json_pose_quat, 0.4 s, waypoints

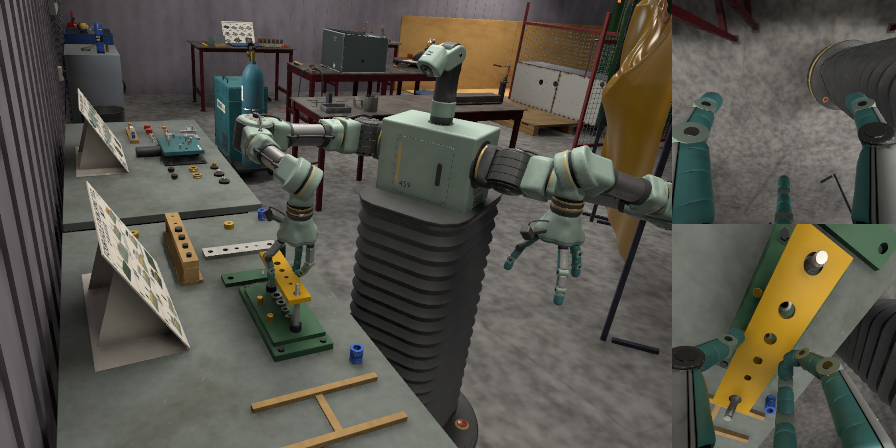R 492 -108 132, -3 -7 -100, -87 50 -1, 31, tips 0 -56 146, 5 5 145, -5 5 146. L 290 403 228, 0 0 -100, 0 -100 0, 142, tips 0 82 147, 71 -41 147, -71 -41 147. Base. Camera 1349 572 753, -76 -51 -41, -58 81 7
{"right": {"position": [0.492, -0.108, 0.132], "rotation": [0.033, 0.499, -0.866, 0.022], "gripper": 0.031, "thumb": [0.000, -0.056, 0.146], "index": [0.005, 0.005, 0.145], "middle": [-0.005, 0.005, 0.146]}, "left": {"position": [0.290, 0.403, 0.228], "rotation": [0.002, 1.000, 0.001, 0.001], "gripper": 0.142, "thumb": [0.000, 0.082, 0.147], "index": [0.071, -0.041, 0.147], "middle": [-0.071, -0.041, 0.147]}, "base": [0.000, 0.000, 0.000]}

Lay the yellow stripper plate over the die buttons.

{"right": {"position": [0.491, -0.107, 0.092], "rotation": [0.030, 0.499, -0.866, 0.026], "gripper": 0.039, "thumb": [0.000, -0.019, 0.138], "index": [-0.027, -0.016, 0.113], "middle": [0.028, -0.016, 0.112]}, "left": {"rotation": [0.001, 1.000, 0.001, 0.000]}}
